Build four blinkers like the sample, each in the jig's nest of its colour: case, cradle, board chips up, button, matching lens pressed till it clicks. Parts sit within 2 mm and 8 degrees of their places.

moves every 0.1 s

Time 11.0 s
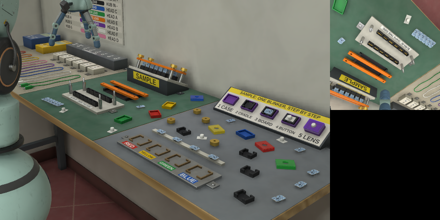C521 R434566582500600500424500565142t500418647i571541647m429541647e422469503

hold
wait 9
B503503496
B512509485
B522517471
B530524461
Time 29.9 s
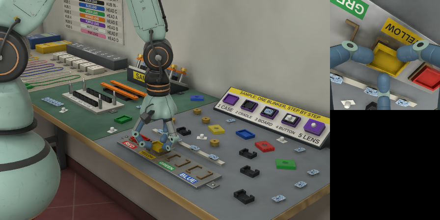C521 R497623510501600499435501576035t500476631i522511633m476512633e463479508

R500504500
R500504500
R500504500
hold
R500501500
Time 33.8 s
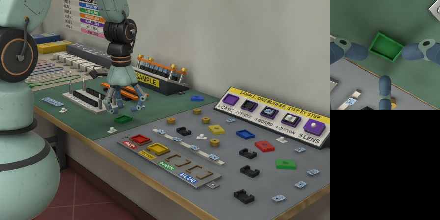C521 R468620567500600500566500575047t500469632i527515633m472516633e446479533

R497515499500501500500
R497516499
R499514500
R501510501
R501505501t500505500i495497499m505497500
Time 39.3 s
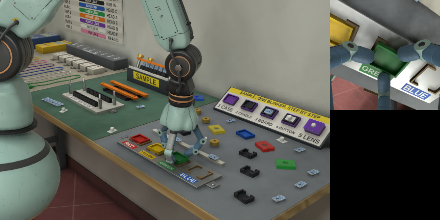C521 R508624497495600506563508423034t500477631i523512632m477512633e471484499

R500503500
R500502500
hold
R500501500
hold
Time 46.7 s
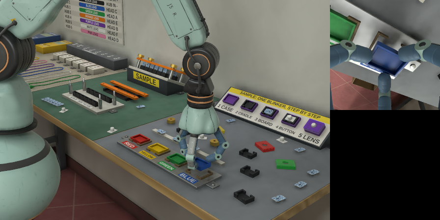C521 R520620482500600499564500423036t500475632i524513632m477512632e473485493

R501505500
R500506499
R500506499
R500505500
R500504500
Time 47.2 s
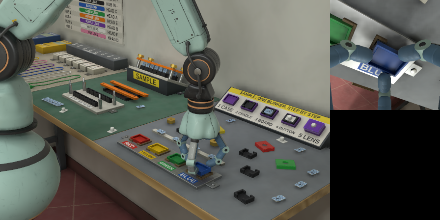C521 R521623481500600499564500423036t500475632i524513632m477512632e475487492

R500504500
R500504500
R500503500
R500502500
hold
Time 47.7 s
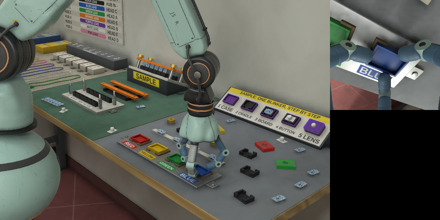C521 R521625481500600499564500423036t500475631i524513632m477513632e476488492

R500501500
hold
hold
R500500500
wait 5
Ri497499499m502499499
Ri499500500m501500500
Rt500498500i501501500m499501500
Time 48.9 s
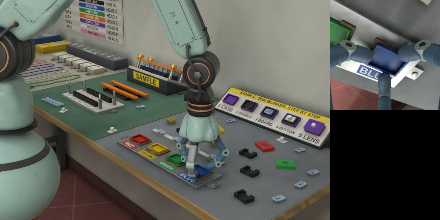C521 R521625481500600499564500423036t500475631i524513632m477513632e476488492

Rt500497500i502501500m498501500
hold
Rm498501500
Rt500499501i501501500m499501500
Rt500499501i500501500
Rt500499501
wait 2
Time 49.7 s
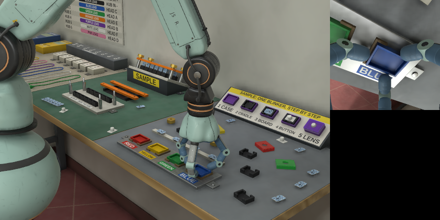C521 R521625481500600499564500423042t500471633i525515633m475514632e476488492

R500493500
R500485501t500497501i503502501m497502501
R499479509501494500500
R497478519501487500500
R496485531500480500500t500499500
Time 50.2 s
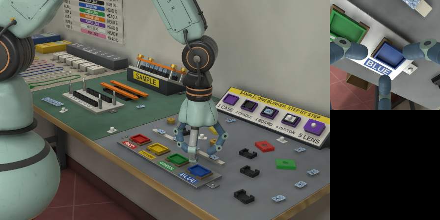C521 R520616487500600500573500432048t500468634i528516633m472516633e470483495

R496495540500474500500
R495500546500469501500
R494500550500466501500
R494500552501465500500
R494500551501466500500
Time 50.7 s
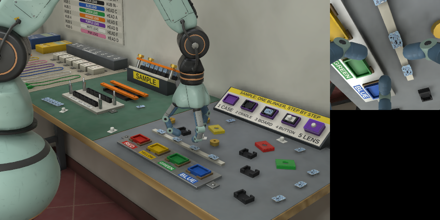C521 R517615513500600500599500485049t500468633i528516633m472516633e467482506

R494501551501465500500
R494501551501466500500
R494502549501468500500
R494504544500471500500
R496507534500477500500
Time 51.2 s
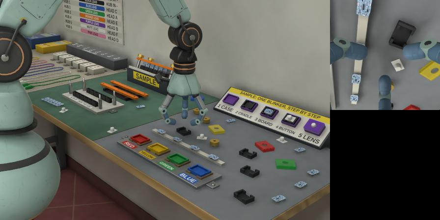C521 R514617539500600499590500543049t500468633i528516633m472516633e465484518

R497509524501484501500
R499506513501492501500
R500502504501497500500
hold
hold
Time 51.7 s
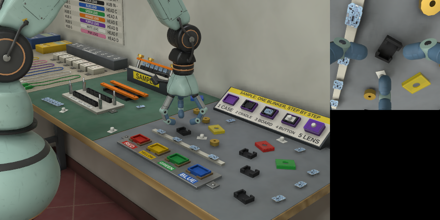C521 R513619544500600500584500554049t500468633i528516633m472516633e466487522

R497508497500501500500
R494515496500502500500
R495517497
R498513499
R500509500
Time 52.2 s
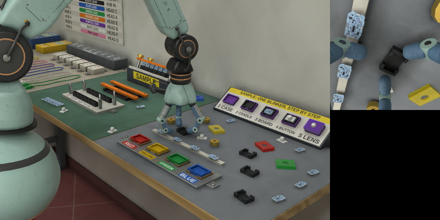C521 R511626542500600500585500552049t500468633i528516633m472516633e469489523

R501505500t500504499i496497499m504498499
R500502500
Ri496498499
Ri499500500m501500500
Rt500502500m501500500
Rt500503500i497499499m503499499
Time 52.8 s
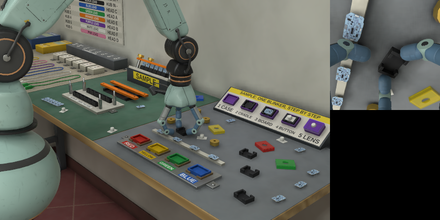C521 R511627542500600500585500552042t500473632i526514633m474515633e469490523

hold
hold
R500499500
R500493500
R498485499
R491477494500499500500
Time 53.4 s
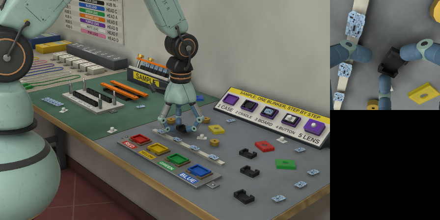C521 R511623542500600500585500552040t500475632i526514633m475514633e467488522

R482474488500497500500
R468481480500495500500
R457491473499495500500
R452498470499494501500
R453502470500494501500
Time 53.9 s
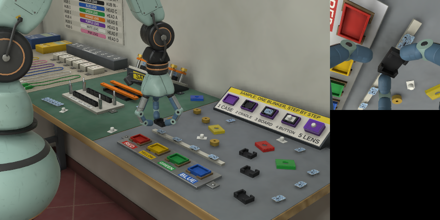C521 R493615531500600500580500559040t500475632i526514633m475514633e455476515

R463506477500495500500
R474508484
R488506493499498501500
R497503498
hold
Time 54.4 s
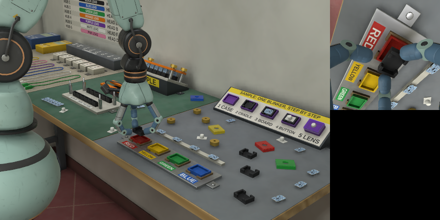C521 R481618524500600500577500564040t500475632i526514633m475514633e452474513

R500500500
R500500500
R500502500
R500505501500501500500
R500506501
R500505501
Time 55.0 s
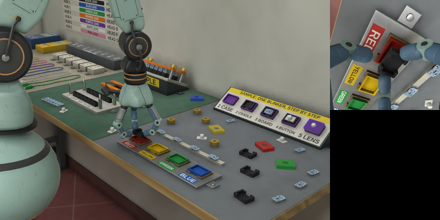C521 R481620524500600500578501563040t500475632i526514633m475514633e454475514

R500505501
R500505501
R500504500
R500504500
R500504500
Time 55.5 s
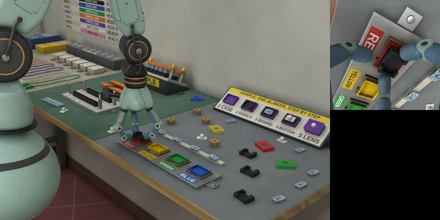C521 R481622524500600500578500563040t500475632i526514633m475514633e456477515

R500504500
R499503499
hold
R500500500
hold
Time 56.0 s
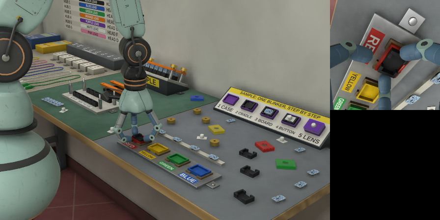C521 R481624524500600500578500563040t500475632i526514633m475514633e457478516

hold
Rt500499500i498500499m502500499
Rt500496500i500501499m500501499
Rt500494501i501502500m498501500
Rt500495500i502502500m498502500
hold
Rm499501500
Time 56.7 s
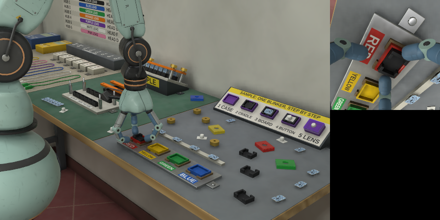C521 R481624524500600500578500563047t500469632i527516633m473516633e457478516

hold
hold
R500493500
R502485500t500499501
R510481497
R522482495
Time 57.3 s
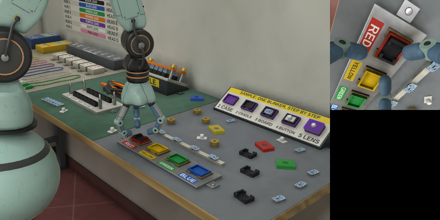C521 R484617523500600500578500563048t500468633i528516633m472516633e453475513

R537489492500499500500
R548497489500498500500
R555501487500498500500
R560501486500498500500
R560500486
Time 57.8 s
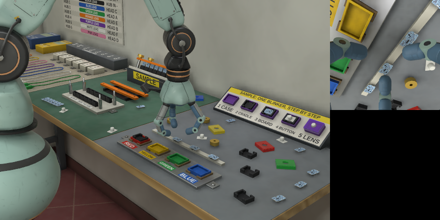C521 R512616517499600500576501565048t500468633i528516633m472516633e463480509

R561500485500499499500
R561500485500498499500
R560501486500498499500
R557502487500498499500
R551504488
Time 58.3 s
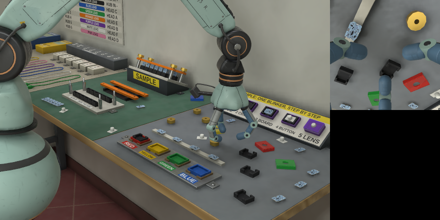C521 R544616509499600500573501568048t500468633i528516633m472516633e479493505

R540508491500499499500
R529510494
R516506497
R505502499
hold
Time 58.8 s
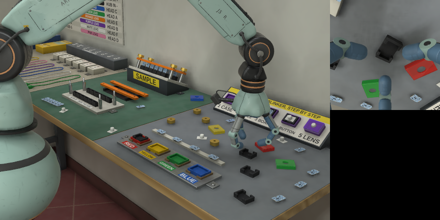C521 R554619507499600500573500568048t500468633i528516633m472516633e486502503

hold
R497508497
R494515495
R495517496
R498514499
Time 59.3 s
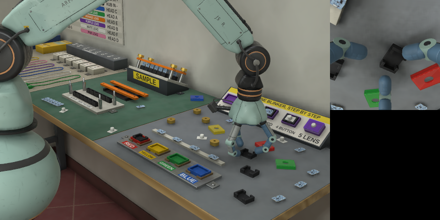C521 R552625505500600500573500568048t500468633i528516633m472516633e487504502

R500509500499499500500
R501505501t500505499i496497500m504497500
R500502500
Ri496498500m504497500
Rt500504500i500501500m500501500
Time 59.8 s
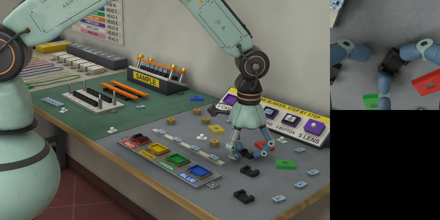C521 R552627505500600500572500569041t500472632i526514633m474514633e488505503

Rt500502500i497500499m503500499
hold
Ri497499499
R500499500
R500493500
R498485500
R489477501
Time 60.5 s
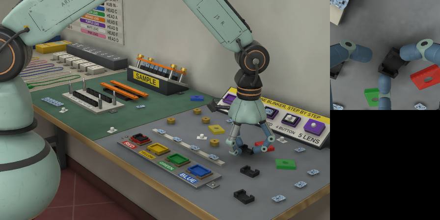C521 R552622505500600500572500569040t500474632i526514633m474514633e487503503

R478474501500501500500
R465480502
R453490503
R446496504500501501500
R441498504
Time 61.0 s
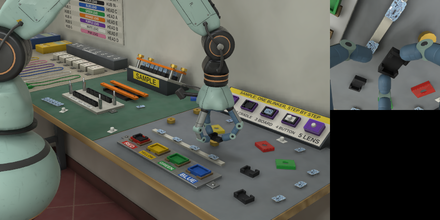C521 R529615507500600500574500568040t500474632i526514633m474514633e474488504

R440499504500501501500
R440500503
R444502503500501501500
R450504503
R460507502500501501500
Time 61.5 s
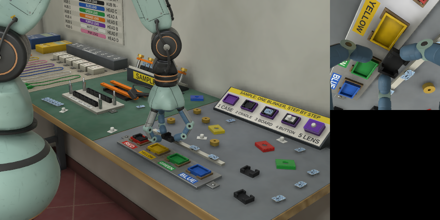C521 R499616508500600500575500567040t500474632i526514633m474514633e460477506

R472509502
R486506501
hold
R500500500
R500500500
hold
R500502500
